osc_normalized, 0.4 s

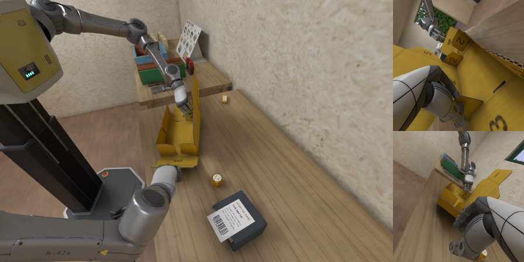R 603 -332 95, 7 25 -96, 6 96 26, 29, tips 15 28 134, 25 73 135, 6 73 135, -11 74 132. L 655 113 51, 47 -12 -87, -1 99 -14, 0, tips 18 -38 121, 21 -52 121, 7 -49 68, -11 -46 60. Base. Camera 718 -643 614, -4 74 -67, 100 0 -6

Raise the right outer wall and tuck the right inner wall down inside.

[-0.001, 0.051, -0.085, -0.006, -0.033, 0.000, 0.42, 0.001, 0.013, 0.005, 0.000, 0.006, -0.001, 0.006, 0.001, 0.000, 0.000, 0.000, 0.000, 0.000, 0.000, 0.000, 0.000, 0.000, 0.000, 1.00, 0.000, 0.000, 0.000, 0.000, 0.000, 0.000, 0.000, 0.000, 0.000, 0.000, 0.000, 0.000, 0.000, 0.000, 0.000]
